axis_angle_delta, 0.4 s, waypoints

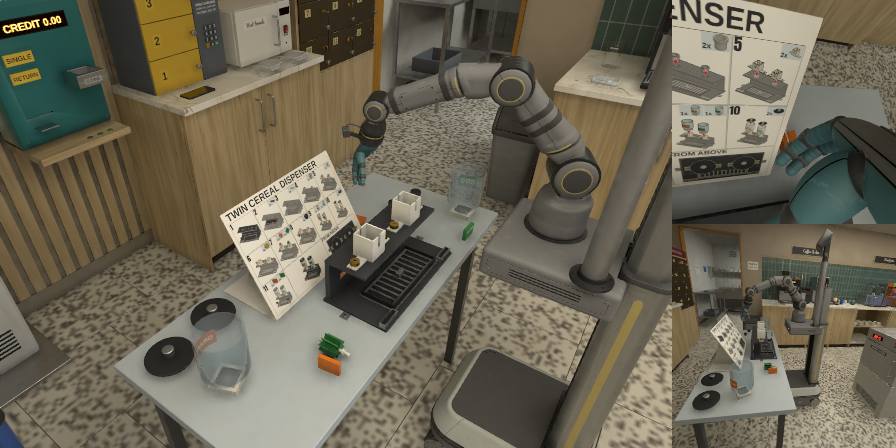R 543 167 241, -23 41 -88, 66 -60 -45, 62, tips 13 -5 105, 18 70 106, 4 71 106. Base. Camera -77 1111 887, 49 -66 -57, -81 -59 -1

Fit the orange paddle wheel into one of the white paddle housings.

position: 5.3 -8.5 -3.5; rotation: 0.28 0.39 -0.88 24.6; gripper: 3.4; thumb: 0.0 1.6 0.0; index: 0.0 -1.3 0.0; middle: 0.0 -1.4 0.0
base: 0.0 0.0 0.0
